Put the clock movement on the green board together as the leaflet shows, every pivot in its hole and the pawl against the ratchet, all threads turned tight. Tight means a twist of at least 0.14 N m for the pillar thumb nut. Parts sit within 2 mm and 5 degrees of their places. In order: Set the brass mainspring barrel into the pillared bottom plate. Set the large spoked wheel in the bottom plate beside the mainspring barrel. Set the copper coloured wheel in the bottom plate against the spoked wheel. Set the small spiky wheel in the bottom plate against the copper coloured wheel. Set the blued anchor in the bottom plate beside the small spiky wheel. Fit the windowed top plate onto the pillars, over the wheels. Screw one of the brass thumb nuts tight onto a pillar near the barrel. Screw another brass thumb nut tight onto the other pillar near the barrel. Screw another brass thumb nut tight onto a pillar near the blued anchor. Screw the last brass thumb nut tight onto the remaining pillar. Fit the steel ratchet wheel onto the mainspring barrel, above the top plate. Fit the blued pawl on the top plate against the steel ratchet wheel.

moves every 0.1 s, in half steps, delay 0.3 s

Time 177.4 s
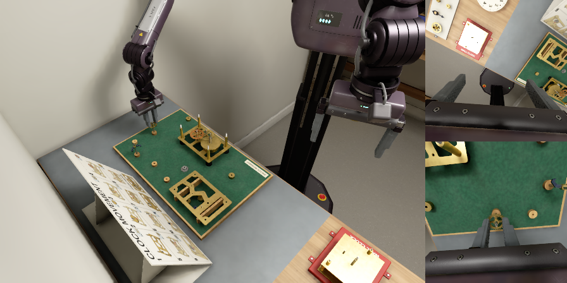C545 R438684458500600500428500431022e469566506 L565603351500600500407500537110e633521383

hold
hold
hold
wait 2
R501494502
R501478502
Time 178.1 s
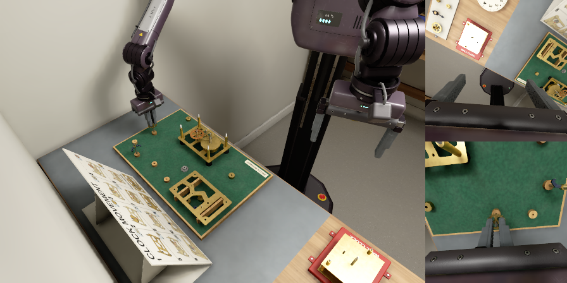C545 R438684458500600500428500431005e469566506 L565603351500600500407500537110e633521383

R504458499
R512442499
R523434498
R551440493
R576452486e514500527
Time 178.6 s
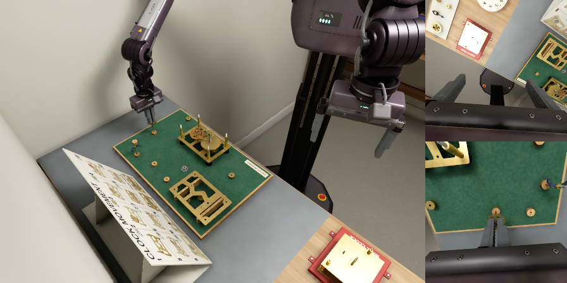C545 R438680458500600500428500431004e470565509 L565603351500600500407500537110e633521383

R590470482e511504519
R596484480e505502507
R597494481e499500496
R595500483e496500491
R588502483
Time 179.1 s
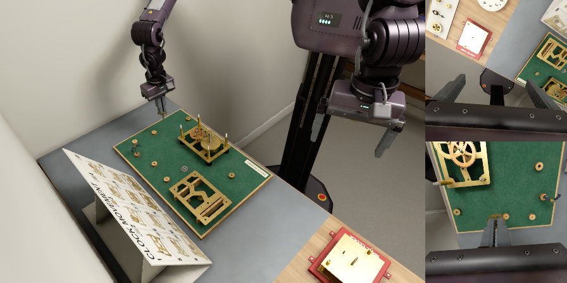C545 R453666455500600500428500431004e474564519 L565603351500600500407500537110e633522383

R575504485
R555506491
R535508495
R516506499
R506500501
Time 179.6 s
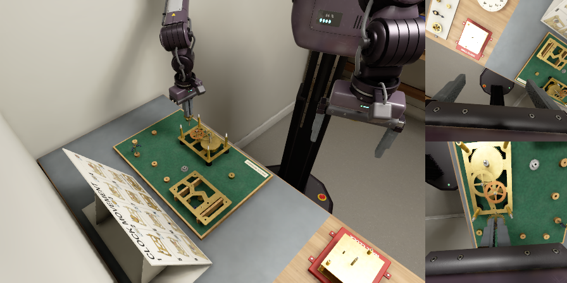C545 R477666450500600500428500431004e473564516 L565603351500600500407500537110e633522383

hold
hold
hold
hold
R503504500
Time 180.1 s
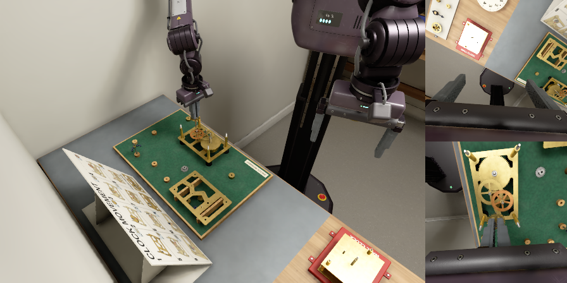C545 R481667449500600500428500431004e472564514 L565603351500600500407500537110e633522383

R504508502
R504510502498498501500
R504510502
R504508502
R501508502
R501510502
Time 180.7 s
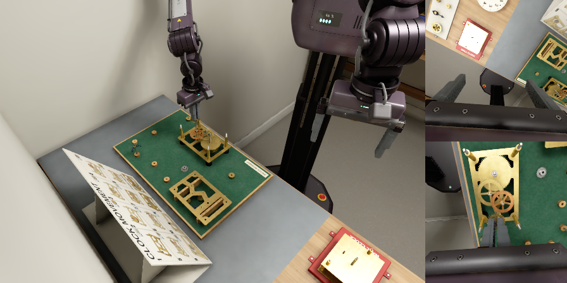C545 R481670449500600500429499430004e472564514 L565603351500600500407500537110e633522383

R503510500
R503508500
R503508500
R504508502
R502508503
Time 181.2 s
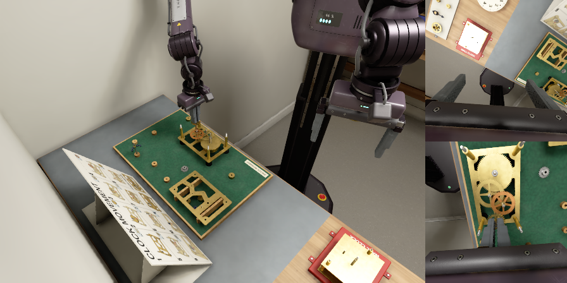C545 R481673449500600500429500430004e471565512 L565603351500600500407500537110e633522383

R501510502
R503510500
R503508500
R503508500
R503510500
